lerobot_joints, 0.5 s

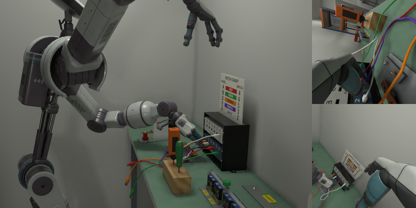R joints 19 122 22 123 108 -66 43, 500 -334 1457, 0 0 -100, 100 0 0, 119, tips 21 -14 152, 30 130 154, 6 130 155. L joints 50 20 -54 105 51 -48 -63, 648 -180 959, 65 -29 -70, 30 95 -12, 0, tips 23 -44 153, 24 -73 156, 9 -56 78. Torso joints 544. Base. Camera -346 -1419 1470, 50 85 -19, 86 -50 2
{"right_j1.pos": 19.4, "right_j2.pos": 122.1, "right_j3.pos": 22.0, "right_j4.pos": 122.9, "right_j5.pos": 108.0, "right_j6.pos": -65.9, "right_j7.pos": 43.4, "right_grip.pos": 100, "right_thumb_x.pos": 21.3, "right_thumb_y.pos": -13.6, "right_thumb_z.pos": 151.9, "right_index_x.pos": 30.0, "right_index_y.pos": 129.6, "right_index_z.pos": 153.6, "right_middle_x.pos": 5.7, "right_middle_y.pos": 130.3, "right_middle_z.pos": 154.5, "left_j1.pos": 49.6, "left_j2.pos": 20.3, "left_j3.pos": -54.1, "left_j4.pos": 104.5, "left_j5.pos": 51.4, "left_j6.pos": -47.8, "left_j7.pos": -62.8, "left_grip.pos": 0, "left_thumb_x.pos": 23.3, "left_thumb_y.pos": -44.0, "left_thumb_z.pos": 152.8, "left_index_x.pos": 23.9, "left_index_y.pos": -72.8, "left_index_z.pos": 155.5, "left_middle_x.pos": 8.9, "left_middle_y.pos": -56.1, "left_middle_z.pos": 77.9, "t1.pos": 543.5, "forward.pos": 0.0, "left.pos": 0.0, "turn_left.pos": 0.0}

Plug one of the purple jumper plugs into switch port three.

{"right_j1.pos": 19.4, "right_j2.pos": 122.1, "right_j3.pos": 22.0, "right_j4.pos": 122.9, "right_j5.pos": 108.0, "right_j6.pos": -65.9, "right_j7.pos": 43.4, "right_grip.pos": 100, "right_thumb_x.pos": 21.2, "right_thumb_y.pos": -13.5, "right_thumb_z.pos": 151.9, "right_index_x.pos": 30.0, "right_index_y.pos": 129.5, "right_index_z.pos": 153.6, "right_middle_x.pos": 5.7, "right_middle_y.pos": 130.2, "right_middle_z.pos": 154.5, "left_j1.pos": 53.9, "left_j2.pos": 20.4, "left_j3.pos": -56.2, "left_j4.pos": 102.0, "left_j5.pos": 57.9, "left_j6.pos": -50.6, "left_j7.pos": -68.7, "left_grip.pos": 0, "left_thumb_x.pos": 24.5, "left_thumb_y.pos": -58.0, "left_thumb_z.pos": 148.8, "left_index_x.pos": 25.9, "left_index_y.pos": -58.8, "left_index_z.pos": 150.5, "left_middle_x.pos": 8.9, "left_middle_y.pos": -56.1, "left_middle_z.pos": 78.9, "t1.pos": 543.5, "forward.pos": 0.0, "left.pos": 0.0, "turn_left.pos": 0.0}
